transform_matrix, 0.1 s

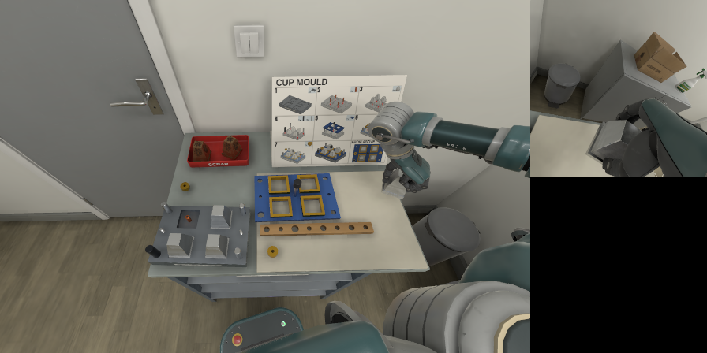R 351 -483 121, -1 0 -100, -63 -78 0, 45, tips 15 15 124, 24 75 125, 6 75 125, -10 40 58, -21 40 53. Base. Head -16 55. Camera 122 -26 649, 55 -15 -82, -27 -96 0
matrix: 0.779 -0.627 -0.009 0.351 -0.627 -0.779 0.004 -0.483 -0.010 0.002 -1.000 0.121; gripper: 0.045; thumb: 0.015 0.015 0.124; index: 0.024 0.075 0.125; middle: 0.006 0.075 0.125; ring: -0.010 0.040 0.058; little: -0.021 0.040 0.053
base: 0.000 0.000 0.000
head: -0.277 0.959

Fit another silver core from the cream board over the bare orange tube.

matrix: 0.804 -0.594 -0.003 0.354 -0.594 -0.804 -0.001 -0.472 -0.002 0.003 -1.000 0.144; gripper: 0.031; thumb: 0.018 0.055 0.111; index: 0.022 0.055 0.120; middle: 0.005 0.055 0.118; little: -0.021 0.040 0.052
